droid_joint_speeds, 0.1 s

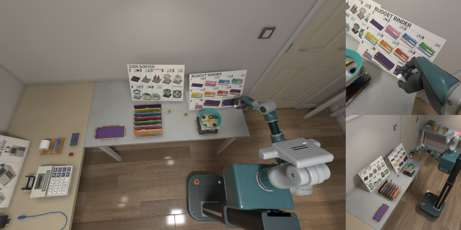R joints 27 28 -18 107 44 -74 19, 577 -101 155, 4 33 -94, 96 25 12, 13, tips 15 35 124, 24 64 125, 6 61 125, -10 42 58, -22 41 53. Torso joints 711. Base. Camera -12 359 1151, 45 0 -89, 1 -100 1

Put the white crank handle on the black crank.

[-0.18, -0.10, 0.23, 0.14, 0.32, 0.10, 0.21, 1.00, 0.000, 0.000, 0.000, -0.002, -0.015, 0.003, 0.000, 0.000, 0.000, 0.000, 0.000, 0.000, 0.000, 0.000, 0.000, 0.000, 0.000, 0.000, 0.00]
